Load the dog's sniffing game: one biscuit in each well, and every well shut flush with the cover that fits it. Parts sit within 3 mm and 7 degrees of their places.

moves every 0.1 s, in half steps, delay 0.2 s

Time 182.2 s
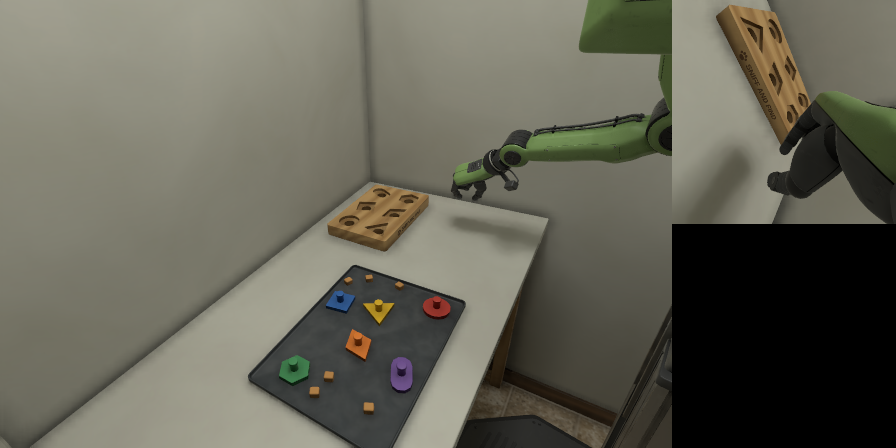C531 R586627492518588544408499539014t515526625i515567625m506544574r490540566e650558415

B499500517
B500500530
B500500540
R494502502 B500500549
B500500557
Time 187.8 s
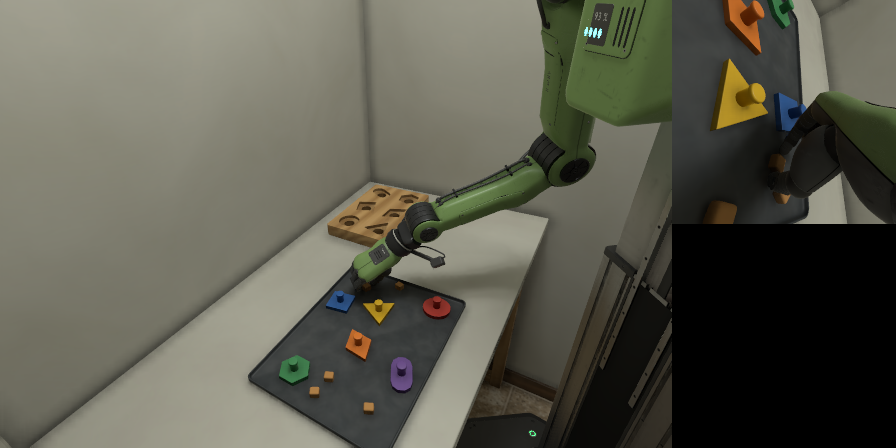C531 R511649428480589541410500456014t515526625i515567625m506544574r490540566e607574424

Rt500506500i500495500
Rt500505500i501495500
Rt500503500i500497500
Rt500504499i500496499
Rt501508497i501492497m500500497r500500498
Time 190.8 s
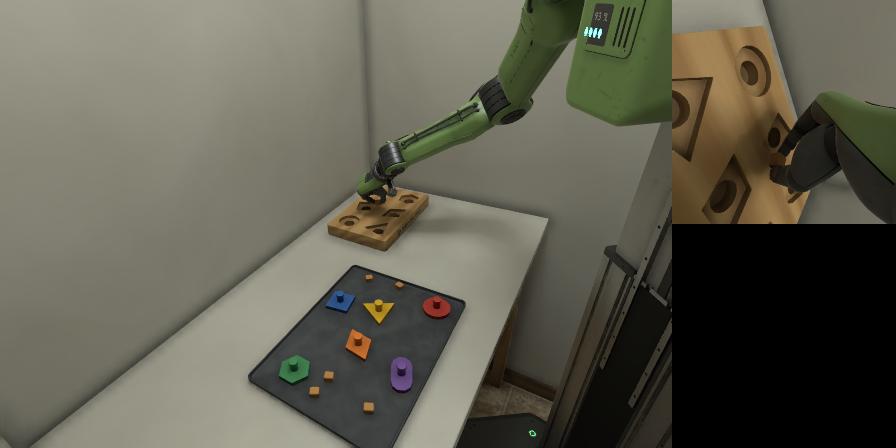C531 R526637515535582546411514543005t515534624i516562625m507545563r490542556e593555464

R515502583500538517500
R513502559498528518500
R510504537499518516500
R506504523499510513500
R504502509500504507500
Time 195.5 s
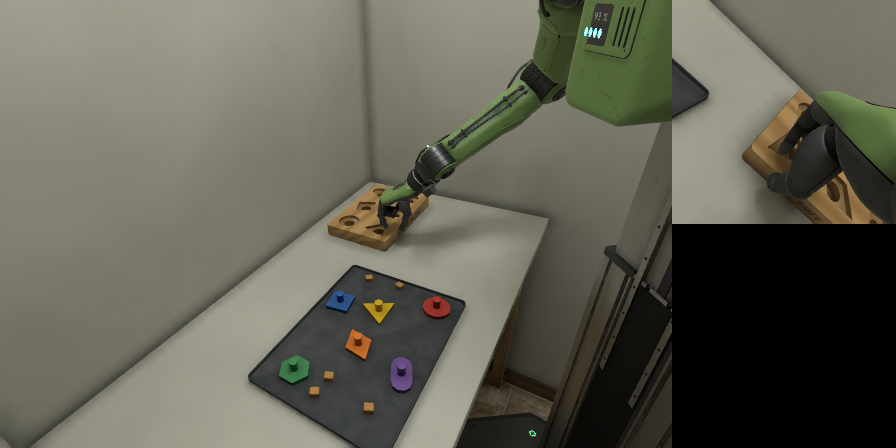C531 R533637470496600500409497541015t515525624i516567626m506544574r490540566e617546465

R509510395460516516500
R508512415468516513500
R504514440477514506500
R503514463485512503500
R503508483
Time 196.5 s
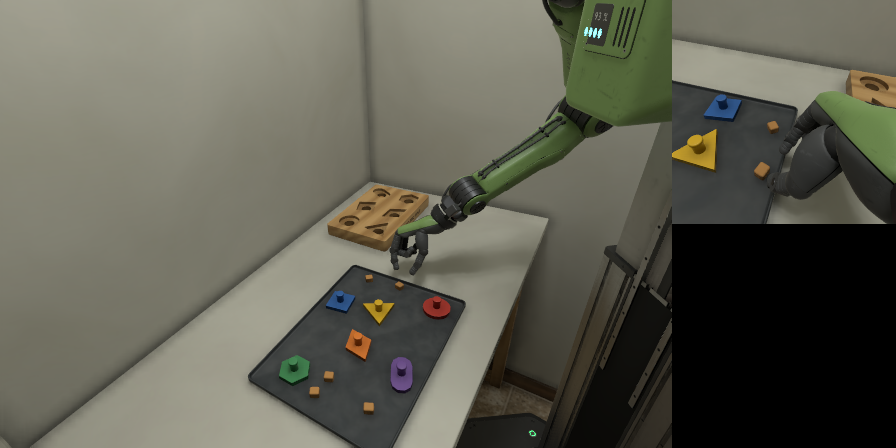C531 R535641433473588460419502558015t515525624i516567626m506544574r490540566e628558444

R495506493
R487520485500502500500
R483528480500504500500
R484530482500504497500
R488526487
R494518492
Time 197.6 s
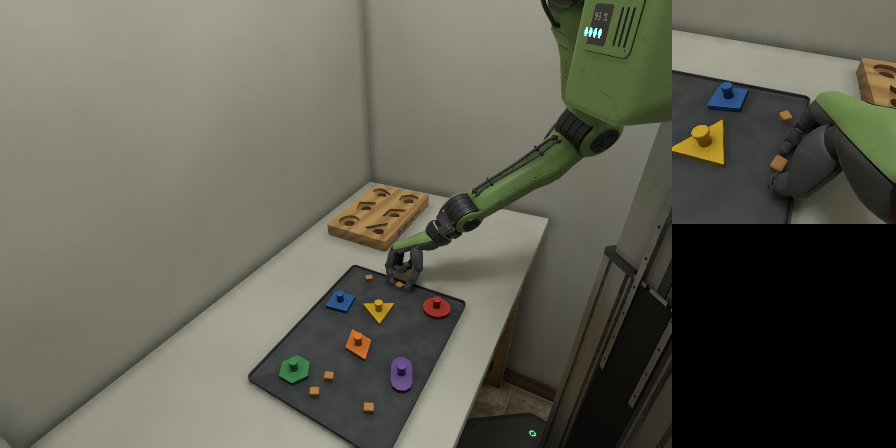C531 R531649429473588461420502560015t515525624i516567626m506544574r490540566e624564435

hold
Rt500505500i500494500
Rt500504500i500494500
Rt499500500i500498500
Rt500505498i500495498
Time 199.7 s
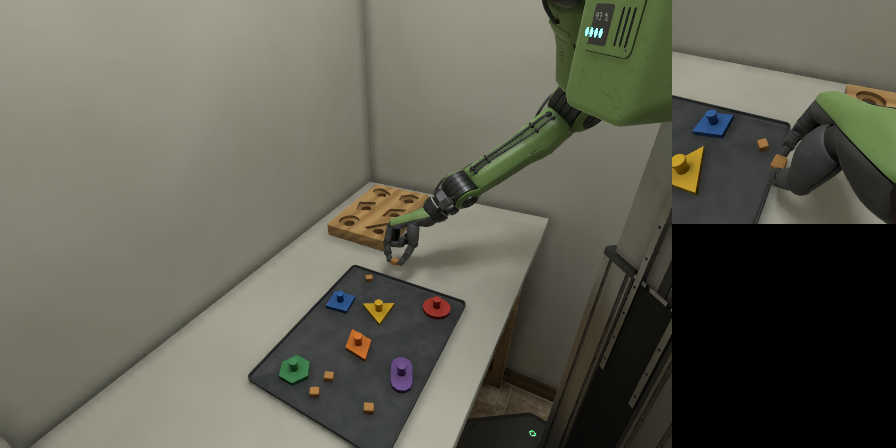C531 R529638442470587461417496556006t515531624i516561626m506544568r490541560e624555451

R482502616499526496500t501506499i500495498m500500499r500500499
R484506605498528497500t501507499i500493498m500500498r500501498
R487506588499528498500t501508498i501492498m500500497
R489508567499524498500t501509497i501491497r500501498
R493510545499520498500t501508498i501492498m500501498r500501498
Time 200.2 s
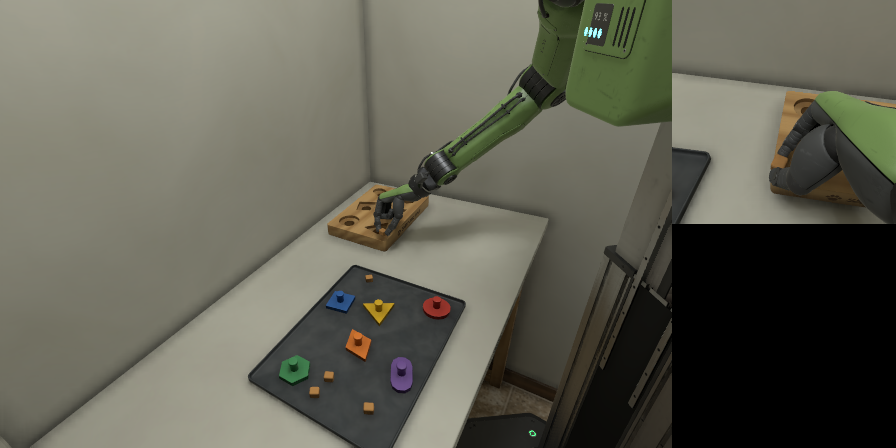C531 R526637474466588466430500572006t515532624i515561625m506544567r490542559e614548465

R496510522500512500500t501506498i501494498
R496506508500504500500t501504499i501496499r499500500
R500502503500502500500m500499501r500499502
R500500500m500499502
hold
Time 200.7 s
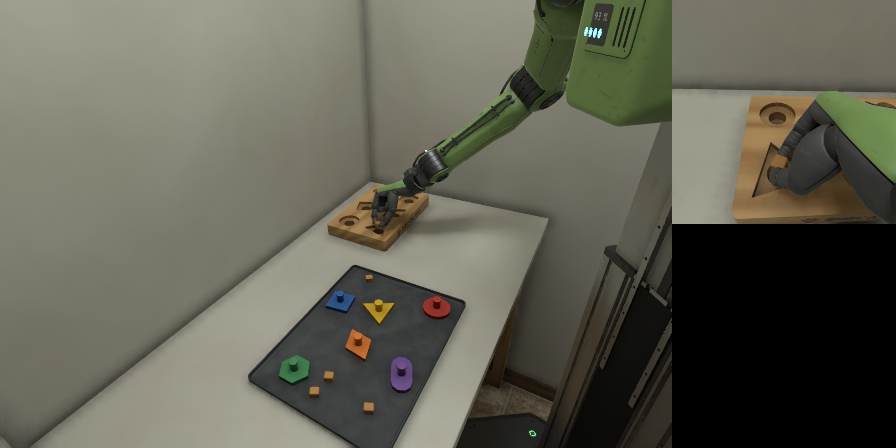C531 R524639485462588470442502581006t515532624i516561626m506545564r490543557e610549465

R499504498
R500510500500502500500
R500510500
R500508500500502500500
R500506500
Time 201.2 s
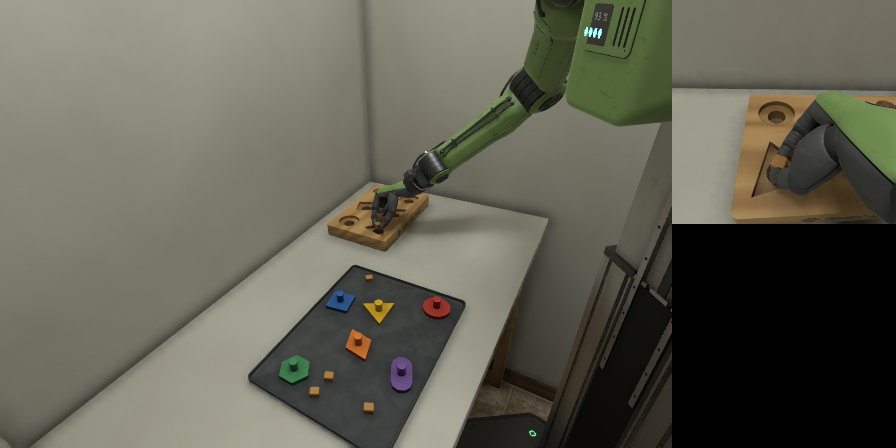C531 R524640485462588471442502582006t515532624i516561626m506544566r490542558e610550465

R500504500
Rt500502499i500498499
Rt500501500i500499500
Rt500498500i500501500
Rt500497500i500503500
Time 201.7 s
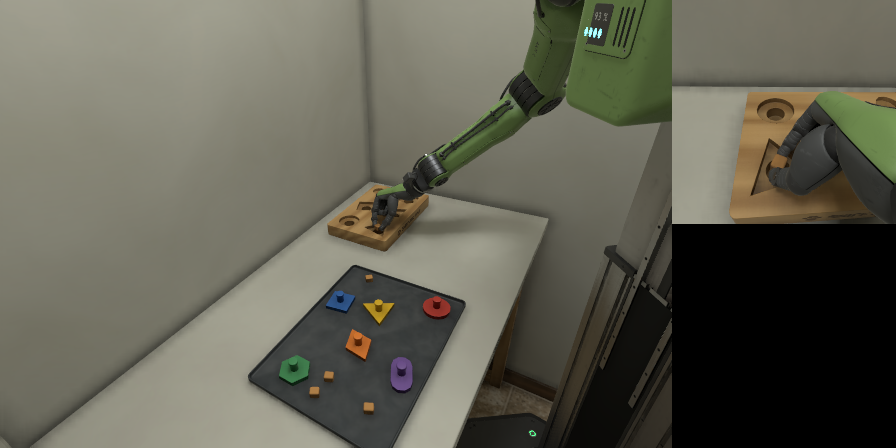C531 R524642485461588471443502582006t515531624i516561626m506544566r490542558e610551463

hold
Ri499503500
Rm500499503r500499504
Rm500499505r500499505
Rm500500505r500499505
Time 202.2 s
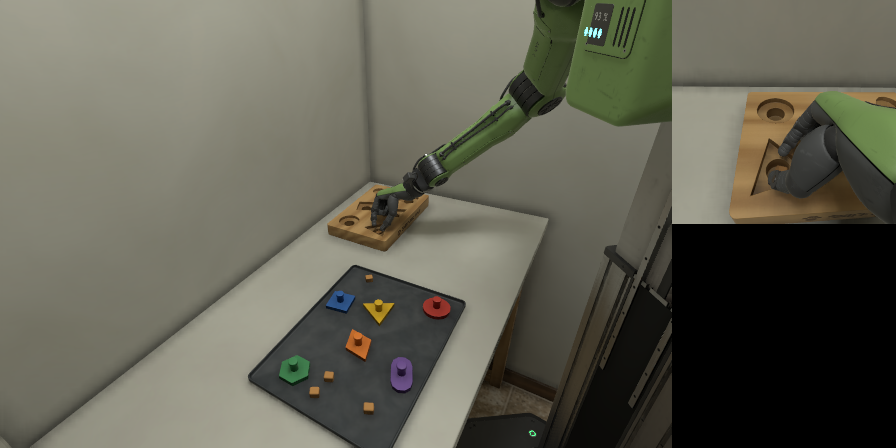C531 R524642485461588471443502582011t515528624i516565626m506544566r490542558e610551463

Rm500500505r500499504
Rm500500502
Rm500500502
hold
R500492500m500501502
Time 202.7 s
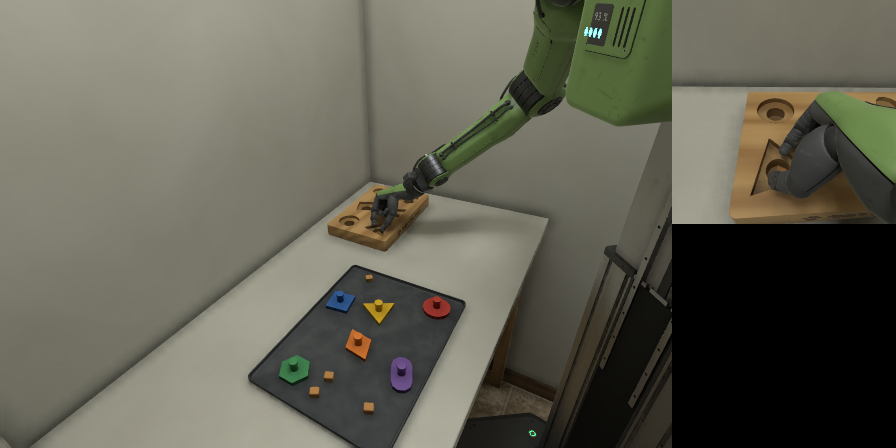C531 R524642485461588471443502582011t515528624i515566626m507543572r490540566e610551463

R500478500500498500500
R500462500498496501500
R500448500497494500500
R500446500497492500500
R500454500496492498500
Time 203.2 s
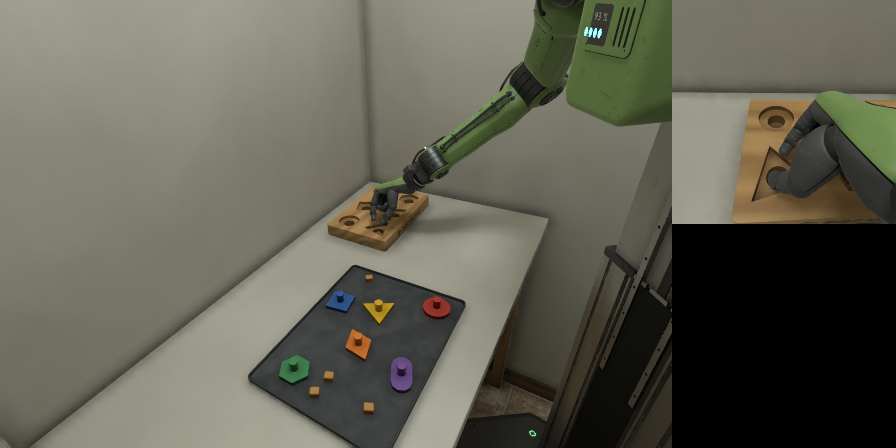C531 R524636485462587469441503581012t515528624i515566626m507544574r490540566e611547467

R500470500
R499486498
hold
hold
hold
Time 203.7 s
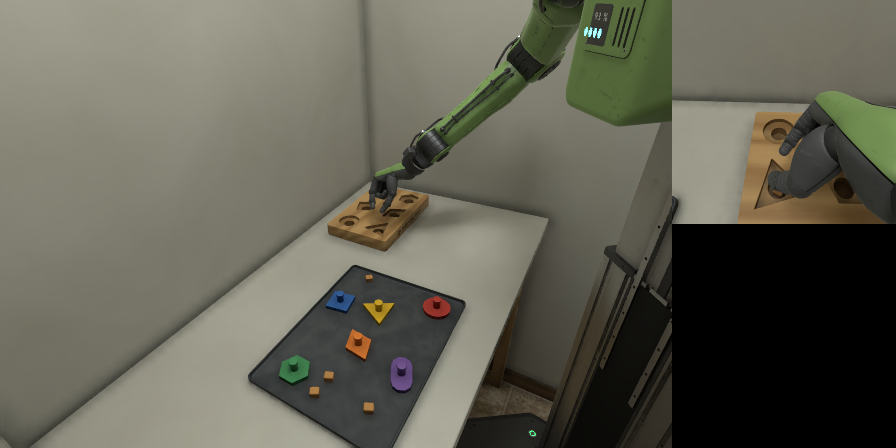C531 R524627485465587466438505578012t515528624i515566626m507544574r490540566e611536475

B500500504
R500500500 B500500517
B500500534
R498500497 B500500550
B500500560
R498498497 B500500565
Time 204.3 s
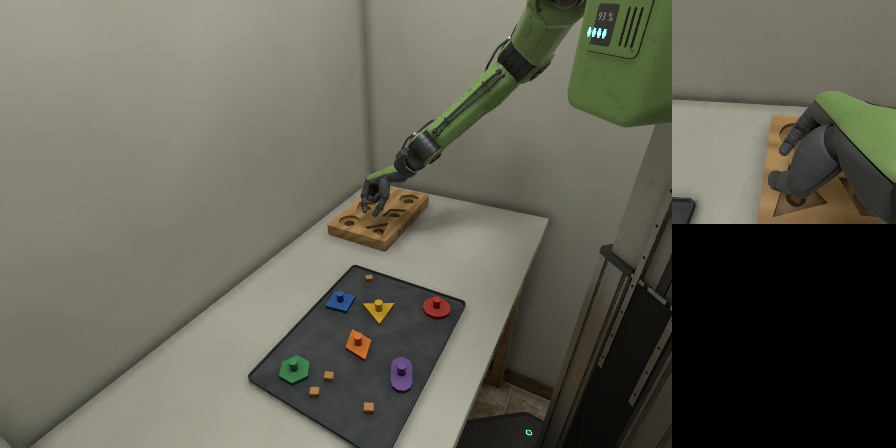C531 R516627479467587464433505574012t515528624i515566626m507544574r490540566e605536475

R499498498500498500500 B500500564
B500500557
B500500545
R501500502 B500500530
B500500514
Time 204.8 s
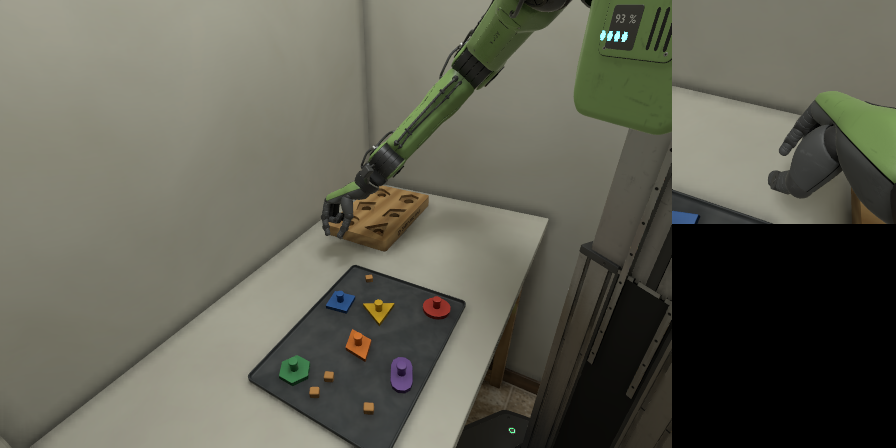C531 R492627454476587457417505556012t515528624i515566626m507544574r490540566e579536472

R502500503
hold
hold
hold
hold
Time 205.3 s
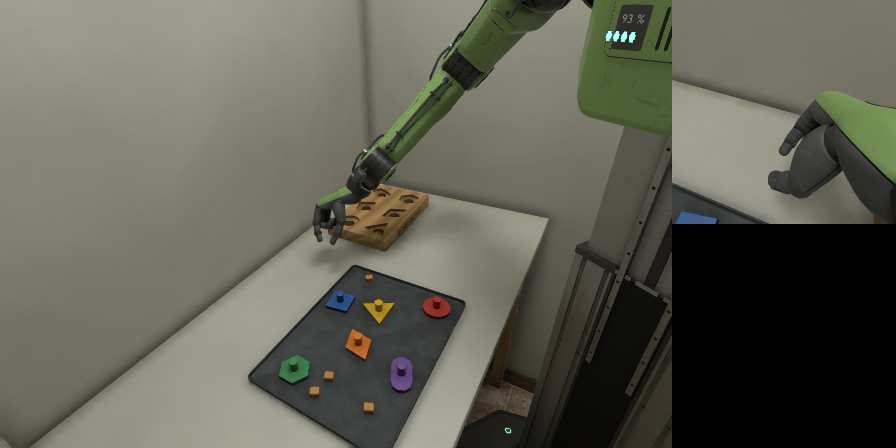C531 R488627450478587456415505552012t515528624i515566626m507544574r490540566e573536470

R505500497504494499500t500498501i500501500
R511500492509488499500
R518500487516480498500t500499500
R524502485523472498500
R530504481528466497500
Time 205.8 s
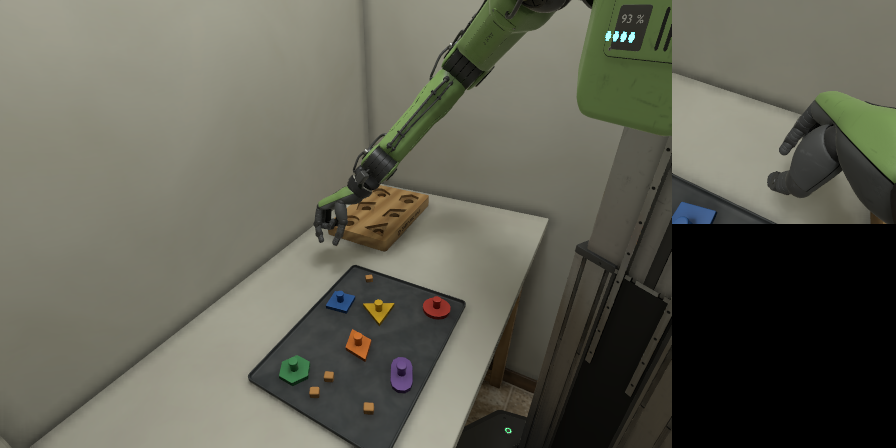C531 R490627449481589459412503547014t515526625i515567626m507544574r490540566e574535470

R536506474530460498500
R542508472532458497500
R545510473533458498500
R548516471533460498500
R548522471533462498500
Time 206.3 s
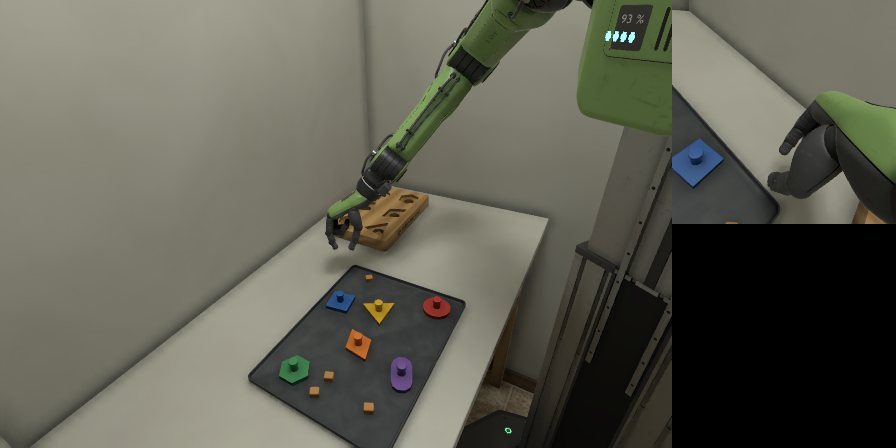C531 R500630444494598481401497514014t515527624i515567626m507544574r490540566e576534471

R545528473528468497500
R538530478523478498500
R527534486515490497500
R514532492508498497500
R507520495
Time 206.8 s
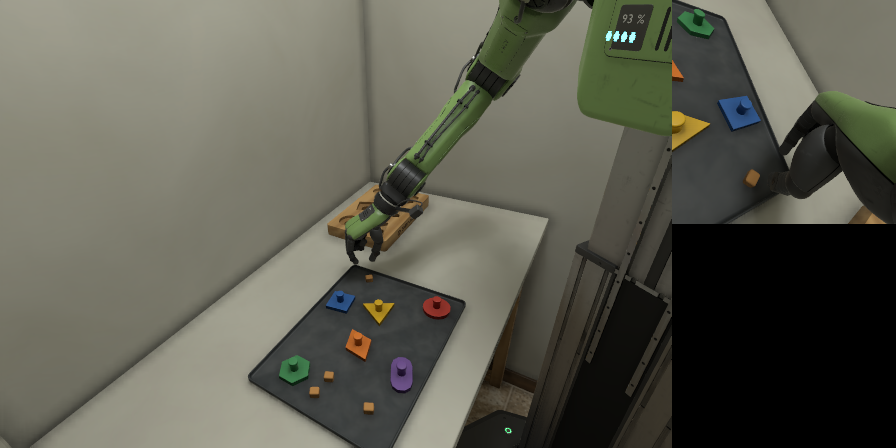C531 R511637438498600507401499485014t515527624i515567626m507544574r490540566e586541466

R503506498502500499500
hold
hold
R500512500500502500500
R500526500500504500500
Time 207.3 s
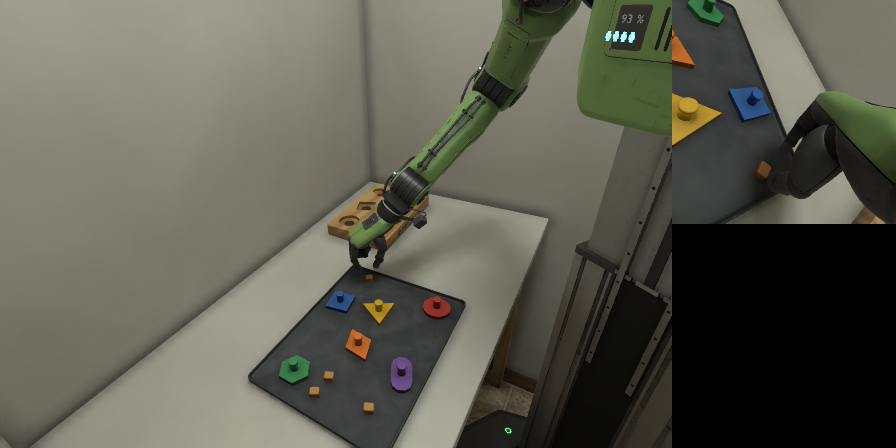C531 R512641437499600509401501485014t515527624i515567626m507544574r490540566e589546462

R499532498
R500530497500502500500
R500522497500502500500
R499514498500502500500
R500508500
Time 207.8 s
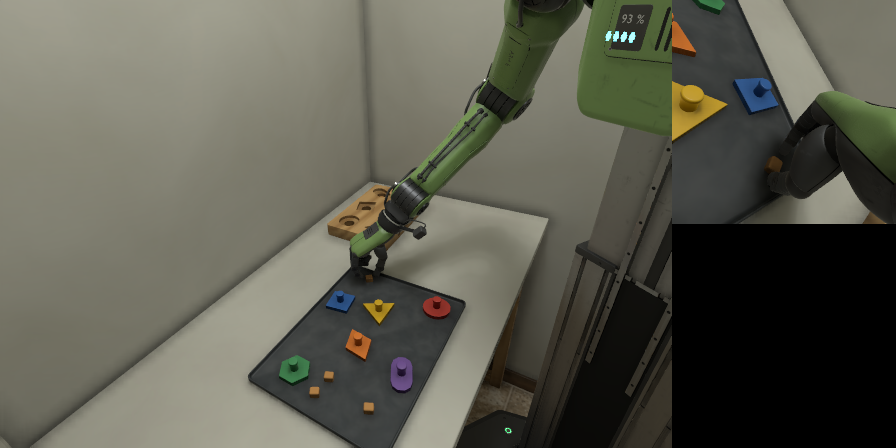C531 R513647437499600509401501487014t515527624i515567626m507544575r490540566e590551457

hold
R500500500
Rt500504500i500495500
Rt500505500i500494500
Rt500505500i501493500
Rt500504500i501493500
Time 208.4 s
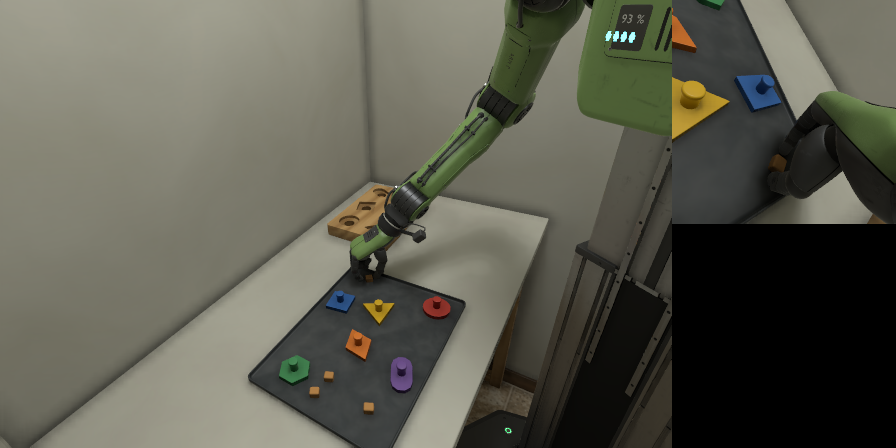C531 R512649437499600509401500488012t515527624i515566626m507544574r490540566e590553455

Rt500501500i501496499
Rt500506498i501493497m500500498r500500499
Rt501511497i501490496m500500497r500500497
Rt501513496i501490496m500500497
Ri502489497m500500497r500500497
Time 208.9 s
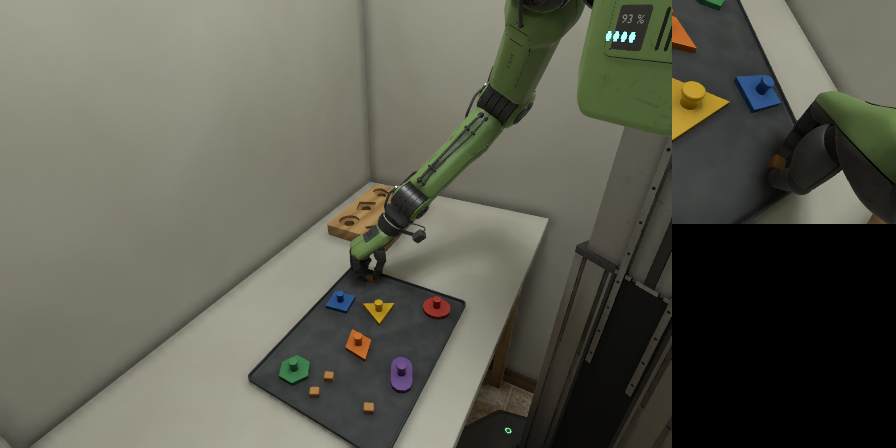C531 R512649437499600509401500488007t515530625i516559626m507544574r490540566e590553455

Rm500500497r500500497
Rm500500497
Rm500500497r500500497
hold
R500498500m500500497r500501497
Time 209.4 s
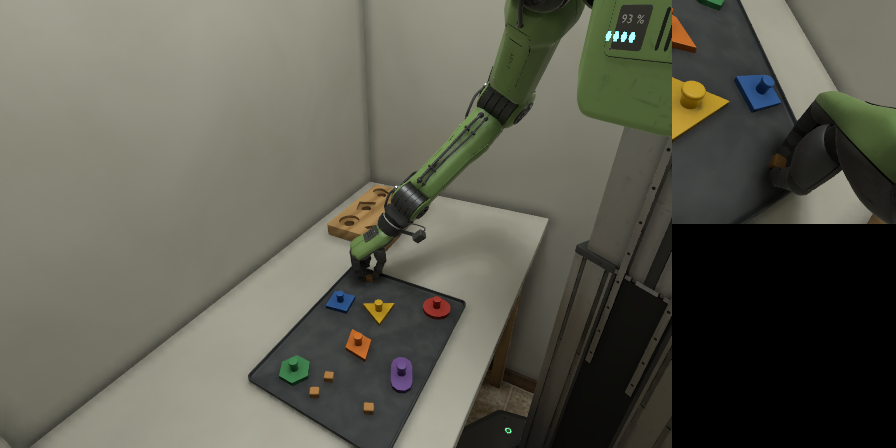C531 R512649437499600509401501488005t515532624i516560626m507544569r490540561e590553455

R500486500500494503500
R502470503501486504500t502511497m500500497
R508460519501478504500m500500497r500501499
R516456540502470503500
R527462572500464500500
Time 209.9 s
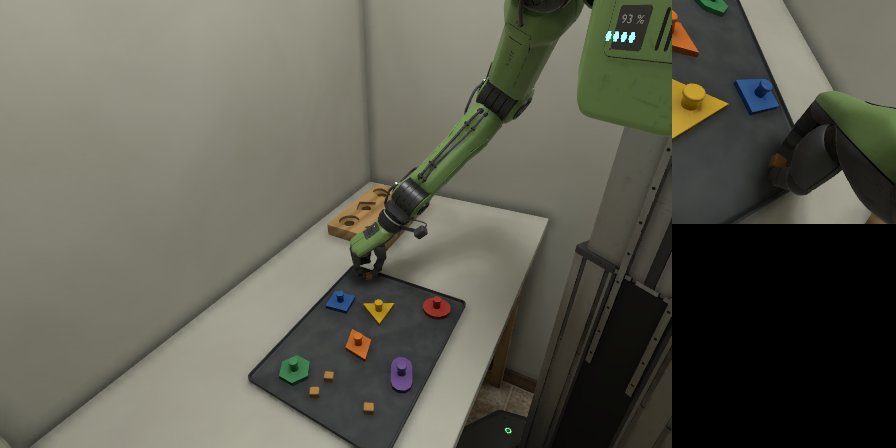C531 R512646437497600509401499483005t515532624i516560626m507544565r490541557e590550458

R535470600498464494500m500501499r500501499
R539484617496472491500
R541492619496484491500
R542496620495498493500
R542498620495508496500
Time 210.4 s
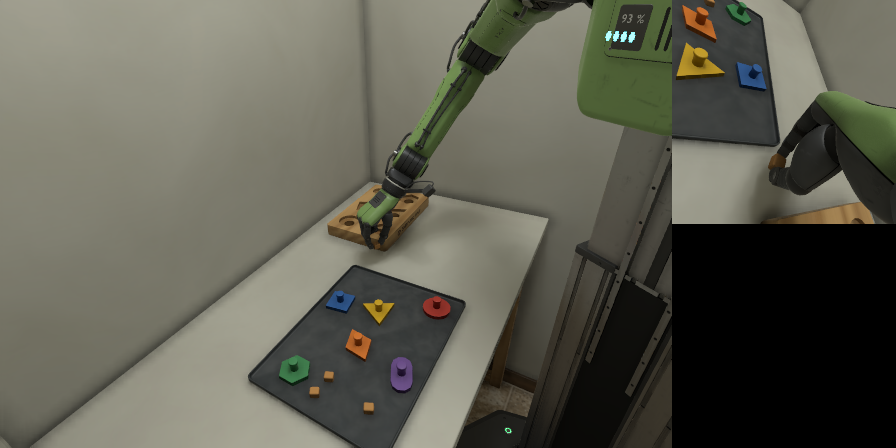C531 R521637462498600507411501454006t516532624i516560626m507545562r490543556e580526475

R543500619497516500500
R543504615500522503500
R535506598502526503500
R530508579505526504500
R521512556505520504500
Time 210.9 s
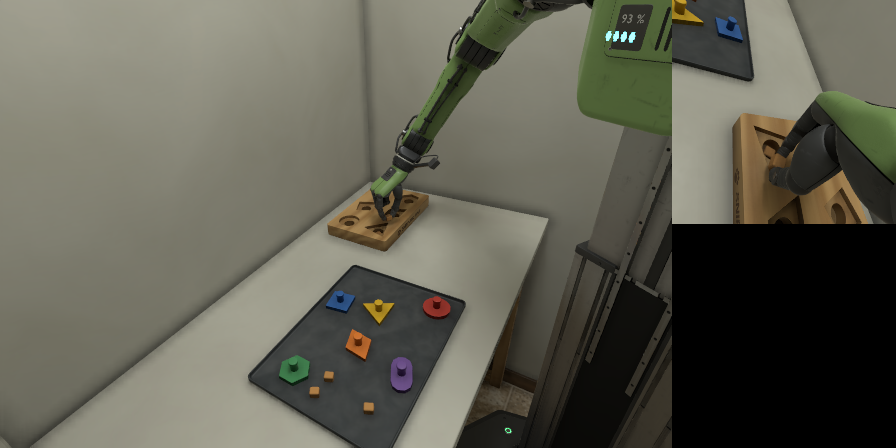C531 R532637491500600504407501463006t516532624i516560626m507545562r490543556e581528474

R513514535507514503500
R506510515506508501500
R502504506
hold
hold
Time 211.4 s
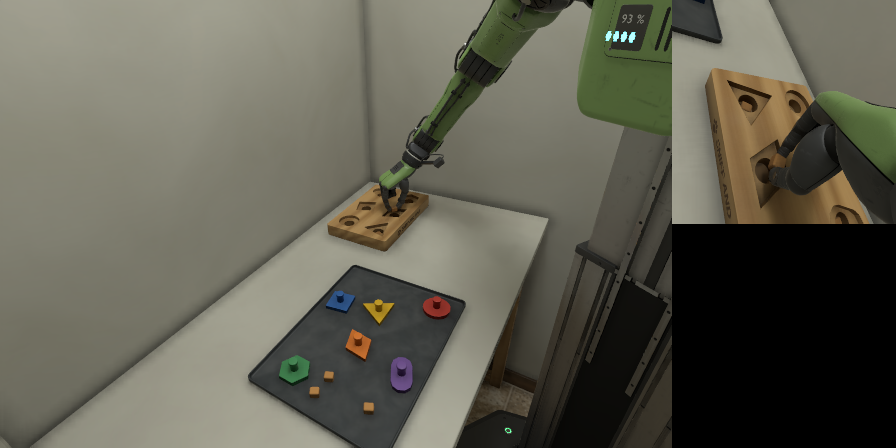C531 R537639505498600508402500478006t516532624i516560626m507545562r490543556e582535470

hold
hold
R499500498
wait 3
R500508497500506500500
R500516497500510500500
R502518499500510500500
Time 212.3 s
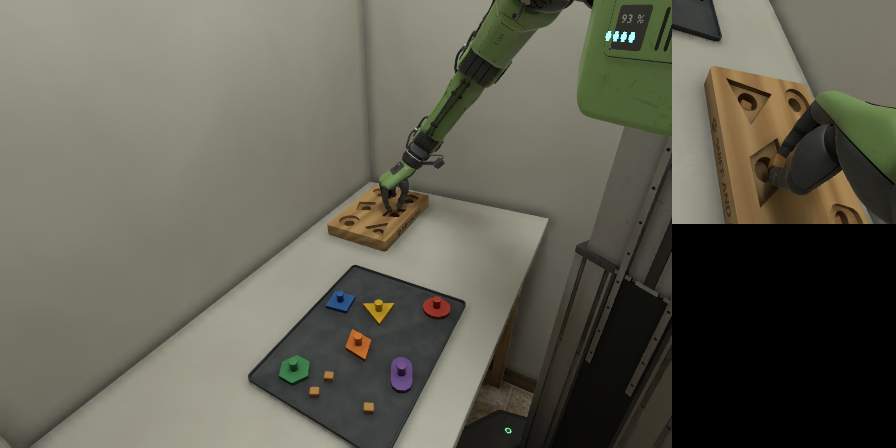C531 R537639505498600508402500479006t516532624i516560626m507545562r490543556e582535470

R502514499500508500500
R500508500500506500500
R500504500t502508498i501491497
Rt500503499i500497499
Rt500499500i500501500
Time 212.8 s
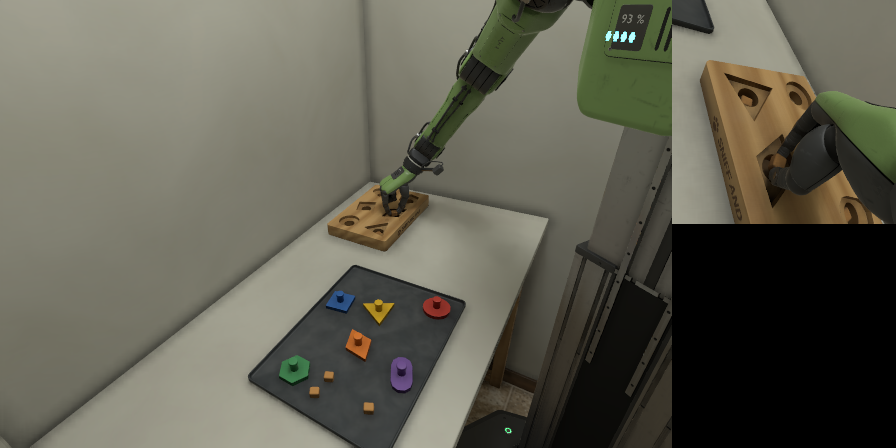C531 R537643505499600508401500487006t516532624i516560626m507545562r490543556e583538468

Rt500498500i500502500
Rt500497500i500503500
Rt500497500i500503500
Ri500504500m500500501r500500501
Rt500501500m500499505r500499505
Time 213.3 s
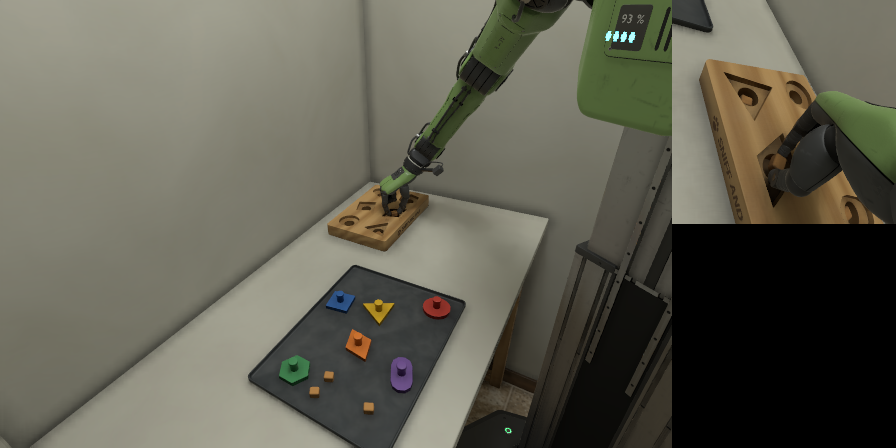C531 R537643505499600508401500487010t516529624i516562626m507545562r490543556e583538468

Ri499501499m500499506r500497506
Rt499501500m499500506r500498507
Rm499501504r500499505
Rm500500502r500500504
Rm500500502
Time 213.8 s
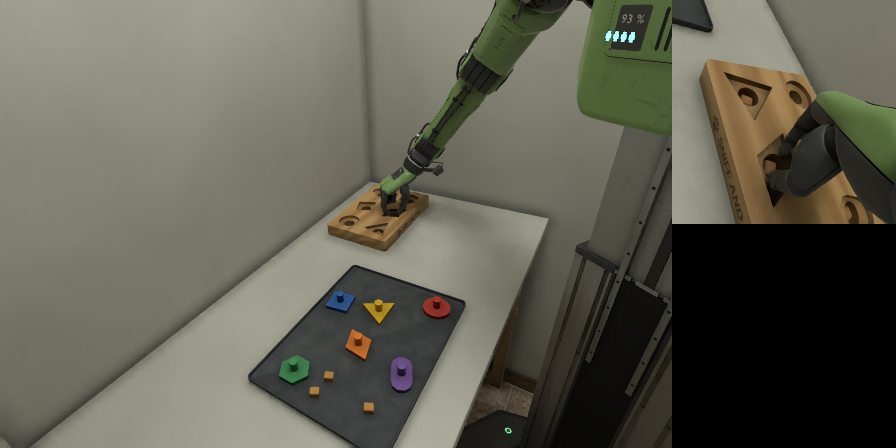C531 R537643505499600508401500487011t516529624i515566625m507544568r490540562e583538468

R500498500m500500502
R499484498497494500500m500500502
R495470493494486499500t500498500i500501500m500500502
R486472466490482500500
R475482431486478500500m500500502
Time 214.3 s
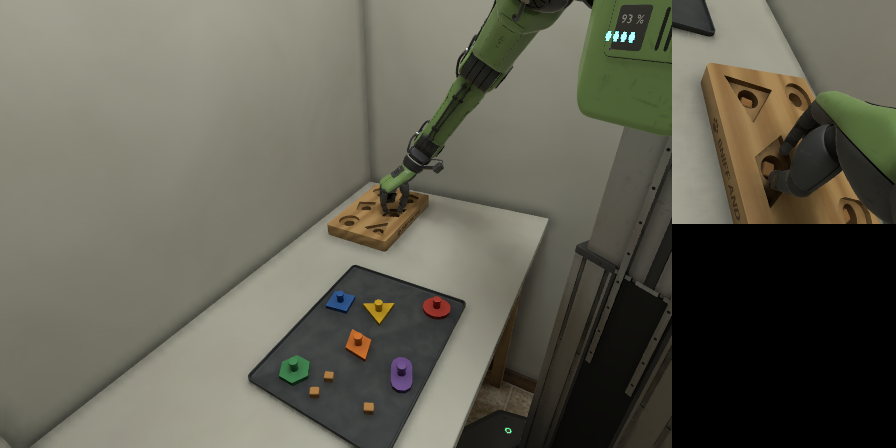C531 R537641505499600507401500484012t515529624i515566625m506544572r490540566e583537469

R466488401484476502500
R461490383482478503500m500499501
R457492375485482506500
R457496375486486508500
R457498375487492509500
